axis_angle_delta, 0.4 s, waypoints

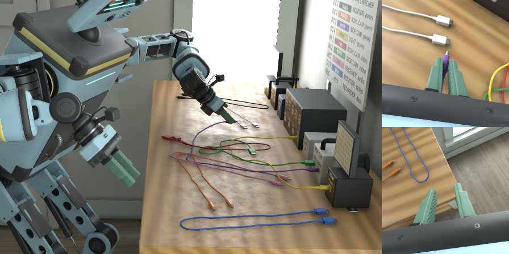R 483 -413 154, 69 14 -71, 19 -98 0, 30. L 465 403 44, 53 48 -71, 68 -73 2, 11. Base. Camera 1004 -1453 679, -33 89 -33, 93 36 4

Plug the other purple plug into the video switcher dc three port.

right position: 0.0 0.0 0.0
left position: 4.0 -1.6 7.8; rotation: 0.06 -0.01 -1.00 6.7; gripper: 0.0
base: 0.0 0.0 0.0
